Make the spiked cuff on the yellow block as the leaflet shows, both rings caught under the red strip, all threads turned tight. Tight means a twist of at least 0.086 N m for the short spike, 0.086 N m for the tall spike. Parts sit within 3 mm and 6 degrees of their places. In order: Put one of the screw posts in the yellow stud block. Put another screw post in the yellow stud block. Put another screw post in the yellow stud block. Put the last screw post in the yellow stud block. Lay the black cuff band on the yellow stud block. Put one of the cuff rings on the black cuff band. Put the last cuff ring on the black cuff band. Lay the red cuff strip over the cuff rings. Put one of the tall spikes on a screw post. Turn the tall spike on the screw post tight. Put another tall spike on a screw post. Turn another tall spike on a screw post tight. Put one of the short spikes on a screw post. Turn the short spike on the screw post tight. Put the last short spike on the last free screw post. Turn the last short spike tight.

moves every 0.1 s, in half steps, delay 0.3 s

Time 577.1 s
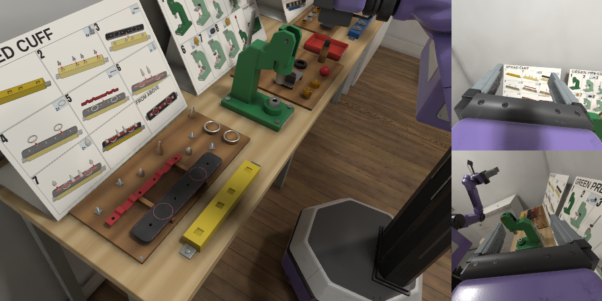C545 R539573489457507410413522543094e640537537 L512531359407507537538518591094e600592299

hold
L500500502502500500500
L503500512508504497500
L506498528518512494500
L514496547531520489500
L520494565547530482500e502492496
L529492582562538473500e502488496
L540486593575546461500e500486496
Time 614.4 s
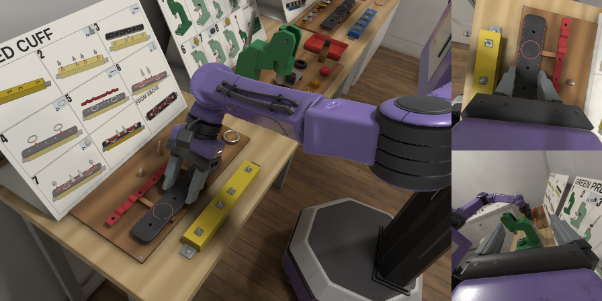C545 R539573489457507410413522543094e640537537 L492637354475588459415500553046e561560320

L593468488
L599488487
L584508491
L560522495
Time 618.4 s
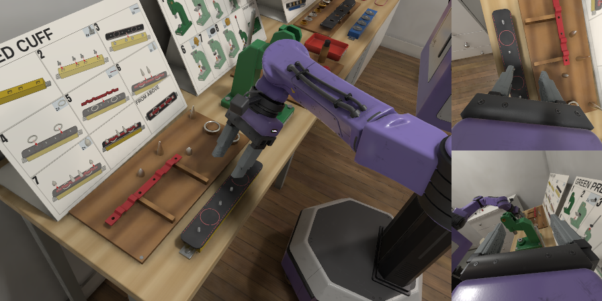C545 R539573489457507410413522543094e640537537 L514625367461588473445501583054e574562307

L510502595502576498500
L510502593502576498500
L510506589502572498500
L508516572502556500500e481502518
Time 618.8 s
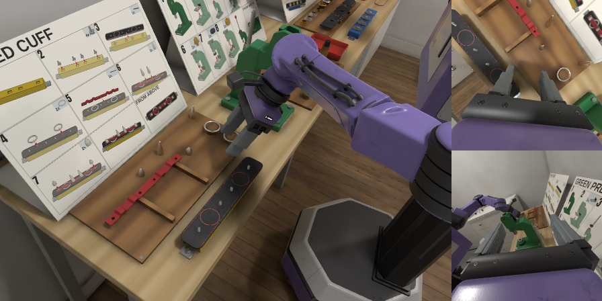C545 R539573489457507410413522543094e640537537 L515625381454588491482501598054e571561310

L506528550502538500500
L504532526502520500500
L501526510
hold
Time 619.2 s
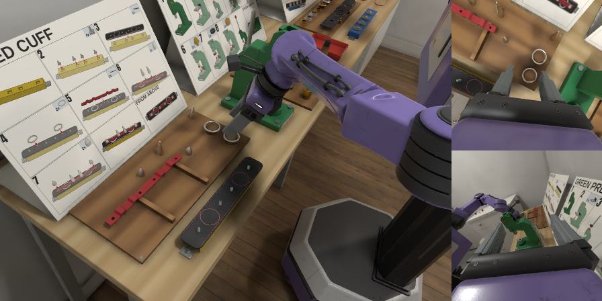C545 R539573489457507410413522543094e640537537 L517627398456589512527501596054e568559313

L500506500500500500500
hold
hold
hold
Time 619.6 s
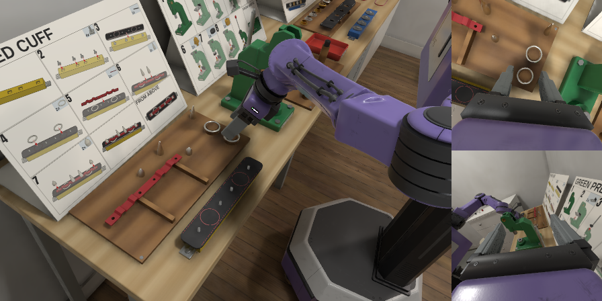C545 R539573489457507410413522543094e639537537 L517631400456589515533500595054e566560315

L494514501
L490526501
L490530501
L496522502
L500512502
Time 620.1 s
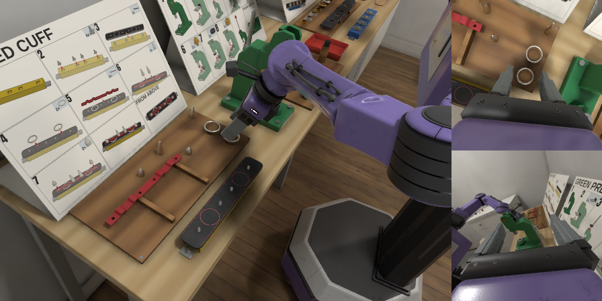C545 R539573489457507410413522543094e639537537 L517632400456589515532500595054e566560315

hold
hold
hold
L500500498500500500460
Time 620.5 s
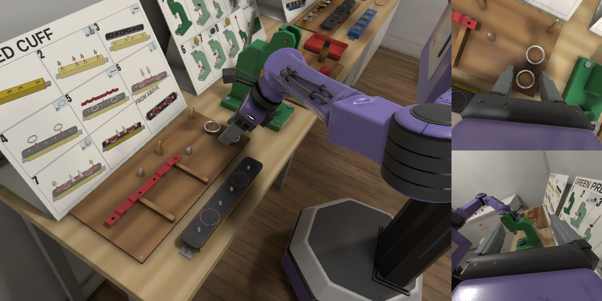C545 R539573489457507410413522543094e639537537 L516636400457589515532500595054e564560316

L500500498500500500460
L500500500500500500460
L500500500500500500490
L500500500500500500490
L500500500500500500490
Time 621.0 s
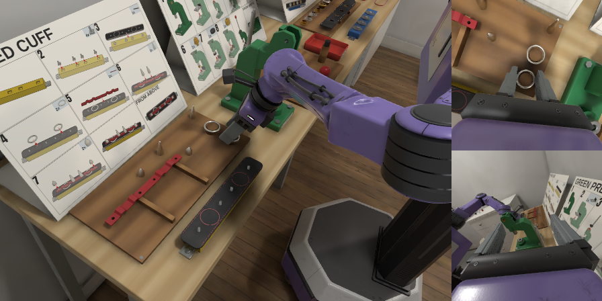C545 R539573489457507410413522543094e639537537 L516636400457589515532500595039e564560316

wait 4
L500476498
L501454492500498500500
L502442476502490500500
L506448457500482500500
L506466433500470500500
L509482417498462500500
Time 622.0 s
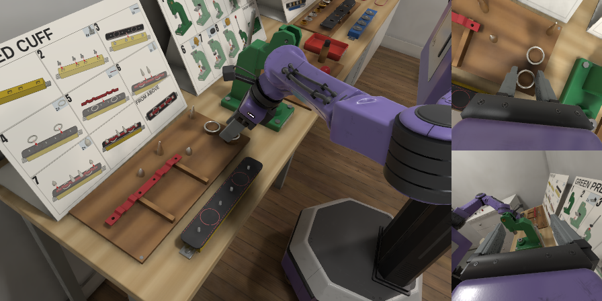C545 R538573489457507410413522543094e639537537 L516633400456589515532500595039e565560315

L510494405500456498500
L511500401498456498500
L511500399498456498500
L512504403498458500500
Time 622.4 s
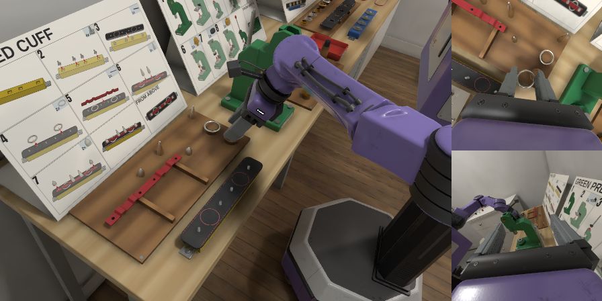C545 R539573489457507410413522543094e639537537 L517626390455589509518500598039e573562308

L509516419498464500500
L507526443498474500500
L503528468
L501524486
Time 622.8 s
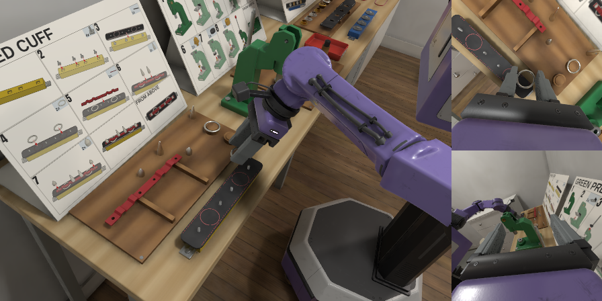C545 R539573489457507410413522543094e639537537 L519625372455589496491500600039e584570301

L500514496500498500500
hold
hold
hold
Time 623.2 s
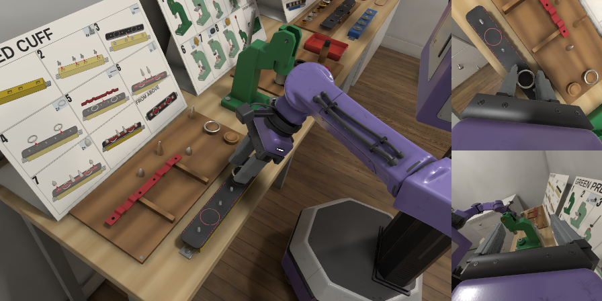C545 R539573489457507410413522543094e639537537 L520630365455589491480500598039e588573299

L500506500
L500512500
L500516500
L500512500
L500508500
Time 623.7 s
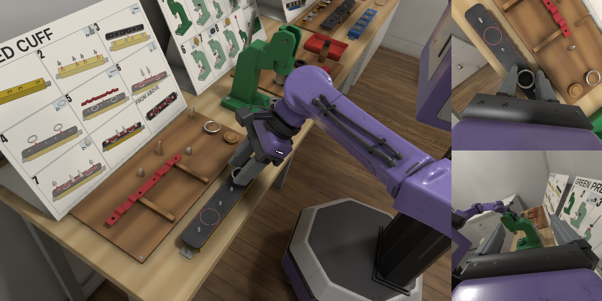C545 R539573489457507410413522543094e639537537 L520631365455589491480500598039e588573299

hold
hold
hold
L502500500500500500510
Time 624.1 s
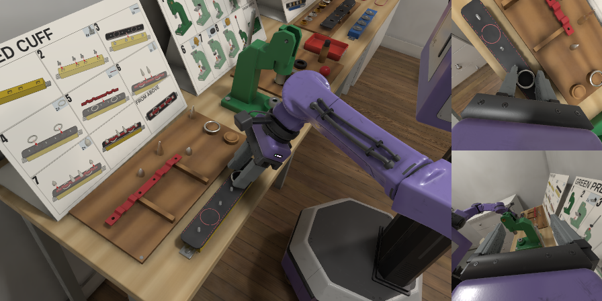C545 R539573489457507410413522543094e639537537 L520633365455589491480500598039e588573299

L502500500500500500508
hold
hold
hold
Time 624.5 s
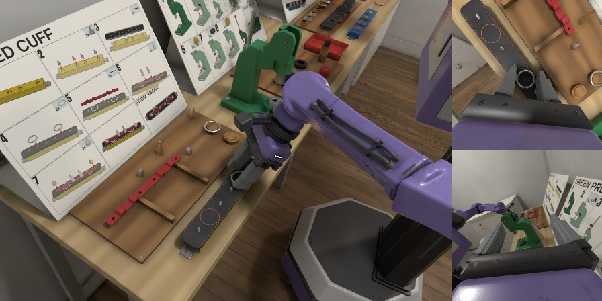C545 R539573489457507410413522543094e639537537 L520633365455589491480500598049e588573299

hold
L498476504
L495454510500502500506
L487450537500514500500
L478464566500526500500
L468480593498536502500
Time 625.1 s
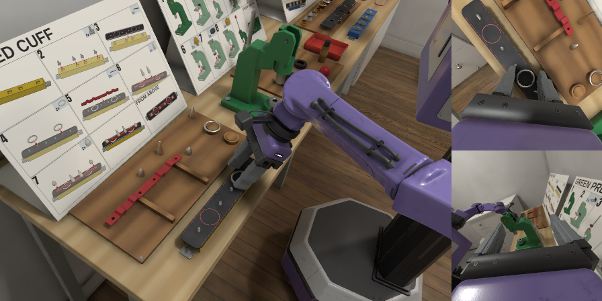C545 R539573489457507410413522543094e639537537 L520631365455589491480500598050e588573299

L461490610500542502500
L462498616500544502500
L462500618502546504500
L464500616502544504500e432464570
